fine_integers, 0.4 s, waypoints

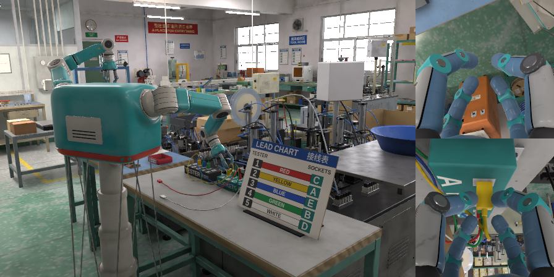R 483 -330 91, -17 -58 -79, 48 -75 45, 25, tips 0 -19 124, 18 0 123, 0 20 123, -20 0 123. L 427 356 510, 0 -1 -100, 1 -100 1, 24, tips 0 19 123, 19 0 123, 0 -19 123, -19 0 123. Base. Camera -1140 -1109 628, 86 47 -21, 48 -88 -2
48344,-32970,9055,24745,5752,-4280,2506,0,-1871,12351,1837,0,12332,0,1976,12332,-2001,0,12314,42651,35577,51020,31324,82,-12,2406,0,1875,12301,1858,0,12286,0,-1871,12311,-1855,0,12286,0,0,0

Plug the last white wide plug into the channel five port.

48397,-32412,10276,24761,5703,-4322,2532,0,-1899,12357,1892,0,12355,0,1931,12360,-1913,0,12343,42597,35586,51041,31323,82,-10,2399,0,1848,12332,1888,0,12297,0,-1902,12323,-1885,0,12298,-19,0,0
